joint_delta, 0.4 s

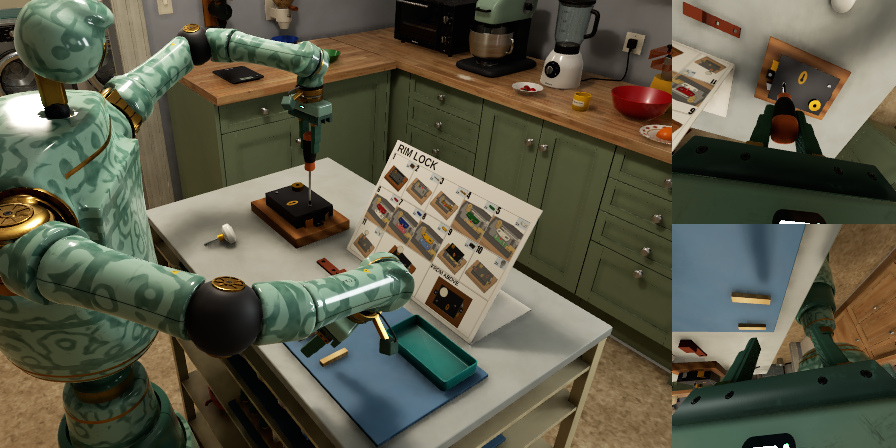R joints 91 30 -105 72 -83 99 -141, 460 -140 99, -47 34 -82, -58 -82 -1, 70. L joints -50 119 54 93 139 -103 -83, 469 401 236, -1 -1 -100, -62 78 0, 28. Torso joints 387. Base. Camera 421 -904 797, 7 85 -52, 100 -8 0

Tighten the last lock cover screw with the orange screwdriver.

R500501500501500500500500 L513504498499511488505472 B500500500
